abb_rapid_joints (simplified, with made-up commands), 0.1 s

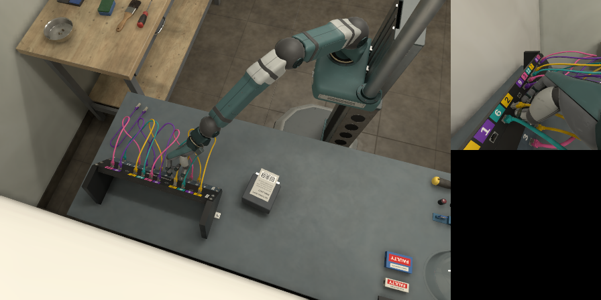R joints -52 64 58 4 65, 550 676 984, -11 73 -67, 99 9 -7, 9, tips 16 30 124, 15 65 125, 6 44 76. Torso joints 672. Base. Camera 216 934 2090, 16 -35 -93, -95 -30 -5
MoveAbsJ [-51.5,63.6,57.8,3.7,64.7], v10, fine, tool0;
g_MoveTo 8.6;
Set_thumb [15.8,30.4,124.0];
Set_index [15.4,64.6,125.5];
Set_middle [5.8,43.5,76.3];
Set_torso [672.0];
Set_base [0.0,0.0,0.0];

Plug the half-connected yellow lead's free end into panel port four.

MoveAbsJ [-51.4,62.8,59.6,2.3,65.1], v80, fine, tool0;
g_MoveTo 10.0;
Set_thumb [14.8,28.8,124.2];
Set_index [15.0,63.6,125.5];
Set_middle [5.5,44.1,77.4];
